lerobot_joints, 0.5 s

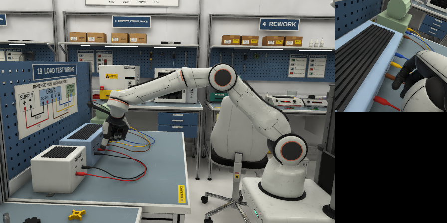R joints 7 39 72 -62 65 93, 807 -214 73, 31 -1 -95, 0 -100 0, 33, tips 21 27 159, 23 100 159, 9 62 105, -14 58 93, -31 55 84. Torso joints 444. Base. Camera 492 923 467, 2 -98 -19, -100 -2 2
{"j1.pos": 7.0, "j2.pos": 38.9, "j3.pos": 71.8, "j4.pos": -61.6, "j5.pos": 65.1, "j6.pos": 92.7, "grip.pos": 24, "thumb_x.pos": 21.4, "thumb_y.pos": 26.6, "thumb_z.pos": 158.6, "index_x.pos": 23.2, "index_y.pos": 99.9, "index_z.pos": 158.6, "middle_x.pos": 9.0, "middle_y.pos": 62.2, "middle_z.pos": 104.8, "ring_x.pos": -14.3, "ring_y.pos": 57.5, "ring_z.pos": 93.1, "little_x.pos": -30.6, "little_y.pos": 55.3, "little_z.pos": 84.4, "t1.pos": 443.8, "forward.pos": 0.0, "left.pos": 0.0, "turn_left.pos": 0.0}

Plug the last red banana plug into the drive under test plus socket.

{"j1.pos": 8.2, "j2.pos": 19.1, "j3.pos": 91.6, "j4.pos": -61.6, "j5.pos": 61.9, "j6.pos": 94.8, "grip.pos": 30, "thumb_x.pos": 20.8, "thumb_y.pos": 23.5, "thumb_z.pos": 170.3, "index_x.pos": 21.5, "index_y.pos": 109.1, "index_z.pos": 171.9, "middle_x.pos": 8.9, "middle_y.pos": 61.7, "middle_z.pos": 105.2, "ring_x.pos": -14.3, "ring_y.pos": 57.3, "ring_z.pos": 93.1, "little_x.pos": -30.3, "little_y.pos": 55.4, "little_z.pos": 84.6, "t1.pos": 443.8, "forward.pos": -0.1, "left.pos": 0.0, "turn_left.pos": 0.0}
